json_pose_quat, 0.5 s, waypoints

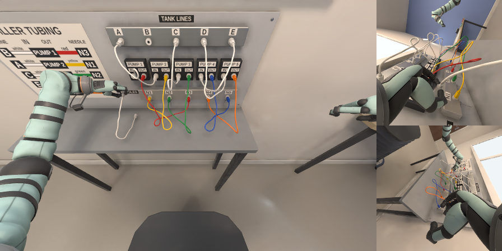R 363 -404 1132, 46 -12 -88, 26 97 1, 26, tips 13 13 91, 13 66 91, 5 37 62. L 585 269 1038, 44 -44 -78, 1 88 -48, 3, tips 13 -28 89, 15 -49 91, 5 -38 53. Base. Head 0 43. Camera 138 0 1367, 64 0 -77, 0 -100 0
{"right": {"position": [0.363, -0.404, 1.132], "rotation": [0.241, 0.127, 0.962, -0.029], "gripper": 0.026, "thumb": [0.013, 0.013, 0.091], "index": [0.013, 0.066, 0.091], "middle": [0.005, 0.037, 0.062]}, "left": {"position": [0.585, 0.269, 1.038], "rotation": [0.220, -0.052, 0.943, -0.244], "gripper": 0.003, "thumb": [0.013, -0.028, 0.089], "index": [0.015, -0.049, 0.091], "middle": [0.005, -0.038, 0.053]}, "base": [0.000, 0.000, 0.000], "head": [0.000, 0.749]}

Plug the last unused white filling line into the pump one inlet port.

{"right": {"position": [0.364, -0.405, 1.132], "thumb": [0.014, 0.012, 0.091]}, "left": {"position": [0.620, 0.239, 1.072], "rotation": [0.215, -0.063, 0.937, -0.269], "gripper": 0.000, "thumb": [0.016, -0.037, 0.086], "index": [0.017, -0.040, 0.086]}}
